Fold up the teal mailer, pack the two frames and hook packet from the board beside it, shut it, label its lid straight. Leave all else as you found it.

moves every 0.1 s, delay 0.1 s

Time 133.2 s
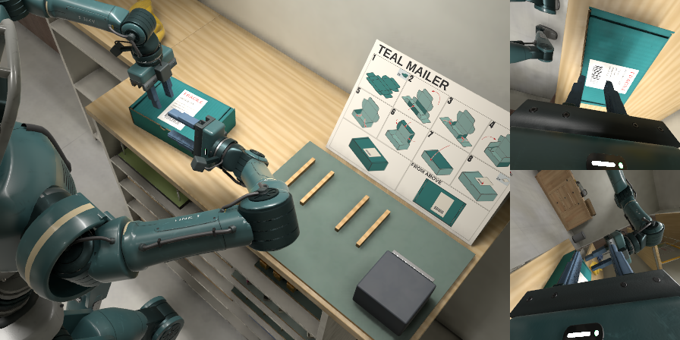C554 R450735452418500557514403520051e505688362 L438747486511599492557500582044e359688506

R500501500 L461474523
L464476521
L477485513
L491494506500500501500
L498499502
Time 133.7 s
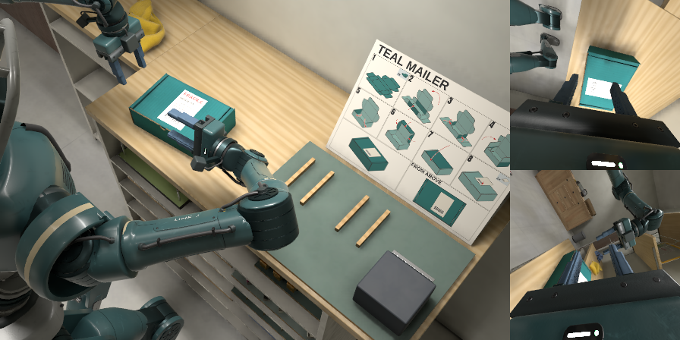C554 R450735452418500557514403520051e505689362 L423738495511599492557500582059e343685507

hold
hold
hold
hold
hold
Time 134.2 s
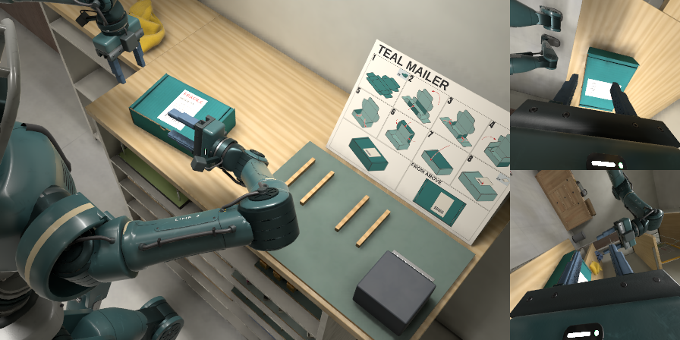C554 R450735452418500557514403520051e505689362 L423738495511599492557501582059e343685507

hold
hold
hold
hold
hold
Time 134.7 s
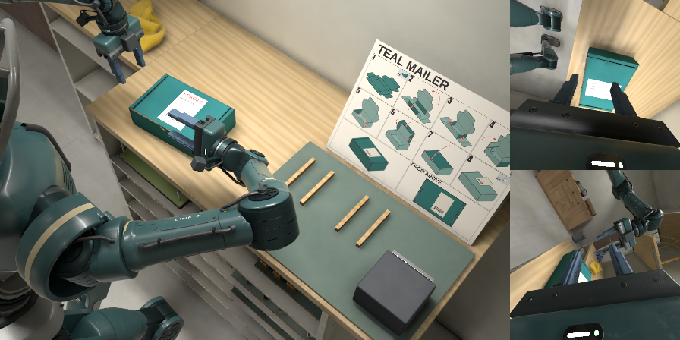C554 R450735452418500557514403520051e505689362 L423738495511599492557501582059e343685507

done
